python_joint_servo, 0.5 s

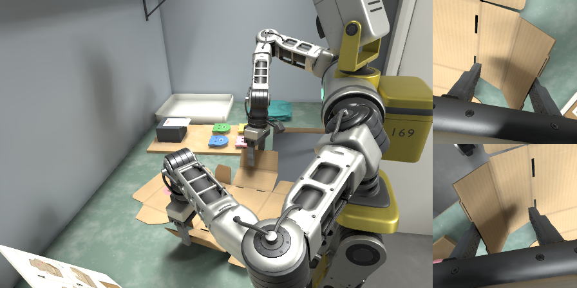R joints 105 29 -119 130 84 -61 113, 300 -71 98, 2 9 -100, 24 97 10, 71. L joints 57 67 -63 113 82 -88 29, 386 289 98, -2 -9 -100, 23 97 -10, 70. Torso joints 473. Base. Camera 142 763 643, 29 -82 -50, -95 -30 -6
right.servo_j([1.827, 0.511, -2.069, 2.266, 1.464, -1.057, 1.979])
right.gripper.move(0.071)
left.servo_j([0.999, 1.176, -1.101, 1.977, 1.434, -1.542, 0.510])
left.gripper.move(0.070)
torso.move(0.473)
base.move(0.000, 0.000, 0.000)

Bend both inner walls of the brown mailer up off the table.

right.servo_j([1.724, 0.338, -2.080, 2.221, 1.358, -1.061, 2.150])
right.gripper.move(0.070)
left.servo_j([0.911, 1.186, -1.151, 2.104, 1.322, -1.475, 0.633])
